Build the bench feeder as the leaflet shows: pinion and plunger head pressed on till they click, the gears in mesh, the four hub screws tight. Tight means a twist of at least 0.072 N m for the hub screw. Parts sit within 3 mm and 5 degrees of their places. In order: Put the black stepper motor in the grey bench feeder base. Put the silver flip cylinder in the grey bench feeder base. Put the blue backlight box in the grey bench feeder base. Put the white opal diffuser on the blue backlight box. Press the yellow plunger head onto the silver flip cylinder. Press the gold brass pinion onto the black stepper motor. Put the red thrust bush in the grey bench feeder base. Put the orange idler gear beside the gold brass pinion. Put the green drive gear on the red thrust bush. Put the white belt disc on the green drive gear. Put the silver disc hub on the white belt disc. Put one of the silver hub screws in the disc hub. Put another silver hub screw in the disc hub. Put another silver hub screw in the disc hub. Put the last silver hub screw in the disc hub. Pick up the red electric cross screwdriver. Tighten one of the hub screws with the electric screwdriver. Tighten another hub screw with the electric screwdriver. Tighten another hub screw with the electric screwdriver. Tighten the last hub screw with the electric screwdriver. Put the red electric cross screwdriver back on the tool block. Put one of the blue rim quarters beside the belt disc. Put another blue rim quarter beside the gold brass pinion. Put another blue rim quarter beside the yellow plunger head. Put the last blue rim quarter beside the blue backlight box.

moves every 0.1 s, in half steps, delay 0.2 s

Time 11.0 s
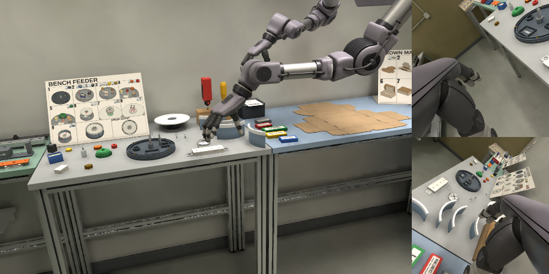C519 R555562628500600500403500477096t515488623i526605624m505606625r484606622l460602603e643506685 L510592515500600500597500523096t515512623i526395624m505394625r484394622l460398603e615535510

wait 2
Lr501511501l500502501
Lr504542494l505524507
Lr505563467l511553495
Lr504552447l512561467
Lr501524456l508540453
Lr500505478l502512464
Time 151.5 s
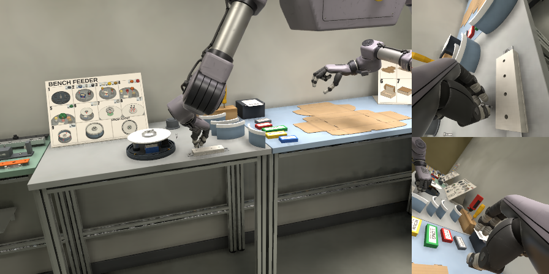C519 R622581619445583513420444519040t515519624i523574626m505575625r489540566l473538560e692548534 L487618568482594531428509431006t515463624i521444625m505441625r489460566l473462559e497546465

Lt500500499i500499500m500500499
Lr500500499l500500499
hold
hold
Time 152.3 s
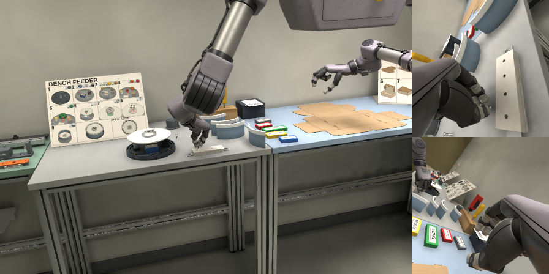C519 R622581619445583513420444519040t515519624i523574626m505575625r489540566l473538560e692548534 L487618568482594531428509431004t515463624i521445625m505443625r489460564l473462558e497546465

L490456500500498500500
L470444503499488498500
L448438505499478498500
L428442505499472498500
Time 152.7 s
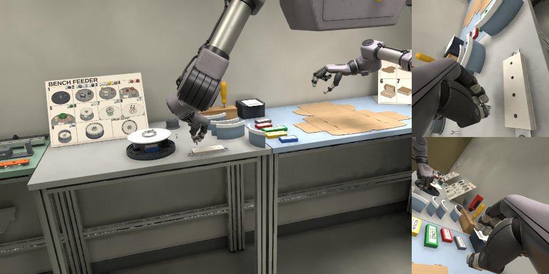C519 R622581619445583513420444519040t515519624i523574626m505575625r489540566l473538560e692548534 L484610568482594529430509429004t515463624i521445625m505443625r489460564l473462558e490541463

L416448507499468498500
L415452508499466498500
L415452508499464498500
L413450509499464498500
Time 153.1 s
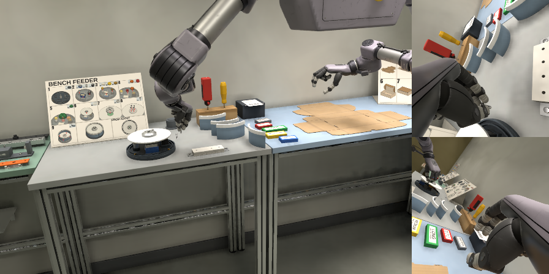C519 R621581619445583513420444519040t515519624i523574626m505575625r489540566l473538560e692548534 L469600569478594524446509416004t515463624i521445625m505443625r489460564l473462558e479530463

L415450508497466500500
L416452507497468500500
L418458505499468498500
L429476507500470500500
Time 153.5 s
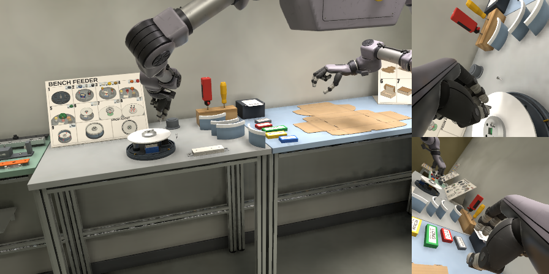C519 R622581619445583513420444519040t515519624i523574626m505575625r489540566l473538560e692548534 L448588571473595515472507404004t515463624i521445625m505443625r489460564l473462558e463510467

L445500504500476500500
L471534502500486500500
L490560500
L501562502
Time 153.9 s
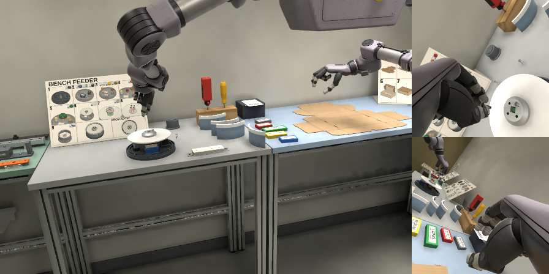C519 R622581619445583513420444519040t515519624i523574626m505575625r489540566l473537560e692548534 L436585572472595510488507401004t515463624i521445625m505443625r489460564l473462558e461508470

L504544502500500500500
L500522500
L500508500
hold
